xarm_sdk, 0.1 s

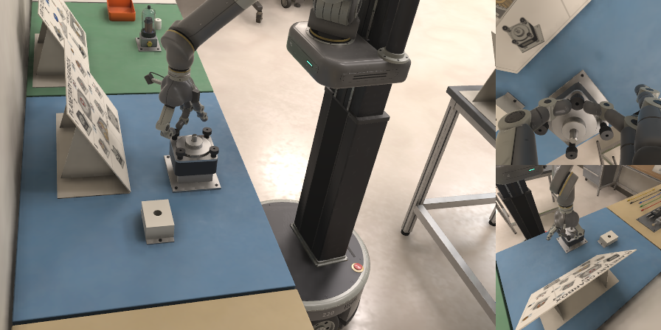R 537 55 120, 0 0 -100, -75 -66 0, 18, tips 0 -24 158, 30 105 171, 0 18 161, -30 110 169. Base. Camera 960 1364 1044, -37 -72 -59, -92 37 12
arm.set_servo_cartesian([537.5, 54.6, 120.3, -179.9, -0.2, -48.9])
arm.set_gripper_position(101)
arm.move_thumb(0.0, -23.5, 158.4)
arm.move_index(30.3, 105.4, 171.2)
arm.move_middle(0.0, 17.9, 160.6)
arm.move_ring(-30.3, 110.1, 168.8)
base.move(0.0, 0.0, 0.0)

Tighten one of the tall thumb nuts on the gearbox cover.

arm.set_servo_cartesian([537.5, 54.6, 119.2, -179.8, 0.0, -48.9])
arm.set_gripper_position(17)
arm.move_thumb(0.0, -13.5, 153.3)
arm.move_index(30.3, 104.2, 171.1)
arm.move_middle(0.0, 1.9, 152.6)
arm.move_ring(-30.3, 112.1, 167.8)
